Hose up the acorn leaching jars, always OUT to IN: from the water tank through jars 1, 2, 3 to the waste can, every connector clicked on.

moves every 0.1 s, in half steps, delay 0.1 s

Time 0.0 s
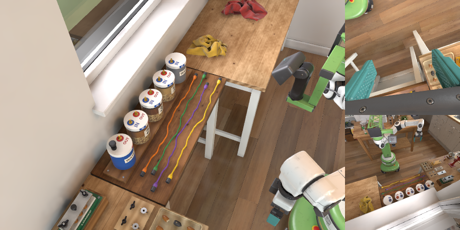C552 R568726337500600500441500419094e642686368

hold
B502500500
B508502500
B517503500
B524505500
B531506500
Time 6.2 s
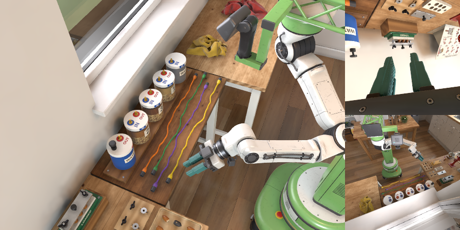C552 R499749383418551474530500405027e631722395

R473568538508456481500
R476568537514458475500
R479568537519460472500
R482566540522462471500
R481566541525462471500
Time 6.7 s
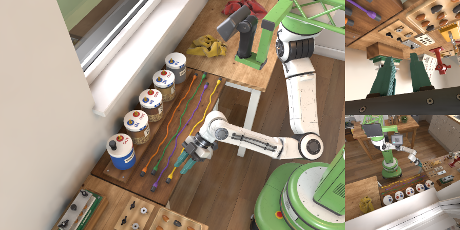C552 R492766393443568455563501422027e609742401

R481564541526464472500
R479566543528464474500
R476570543528462479500e412512530
R473578540526466482500
R473580532522472487500
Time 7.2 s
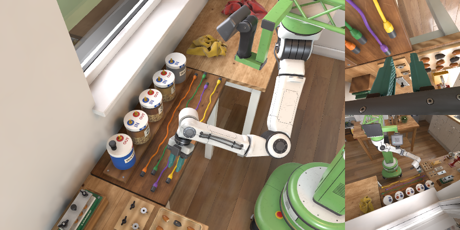C552 R487785404475588460585500448027e583747407

R480570517514482493500
R487550502
R495526496503498500500
R497508497500500500500
R498500499
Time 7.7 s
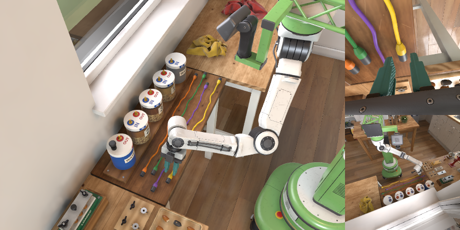C552 R483799407485593466591500458027e574750414

hold
R501500498
R501508496503500505500
R499518492507500511500
R495530488507498514500e522514505
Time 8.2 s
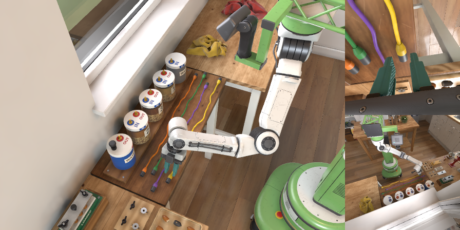C552 R483800407482593467591503458027e575751414

R490538487505498512500
R491536489503500508500
R492526491
R495514493
hold
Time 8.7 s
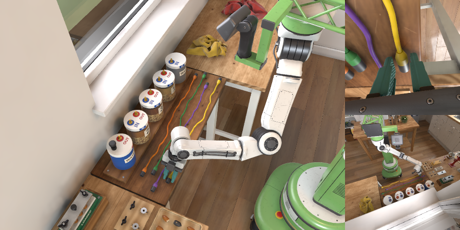C552 R481808404476592470590511459027e579754416

hold
R500500500500500500473
hold
hold
hold
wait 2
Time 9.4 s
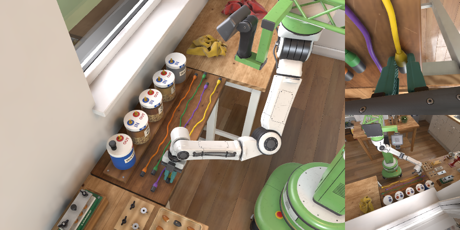C552 R480808404475592470590511458018e578754417

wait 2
R501474498499500502500
R504446498496500502500
R511418491485498505500e514484478
R516402487472496511500e524484475
R520398483462494517500e531488479
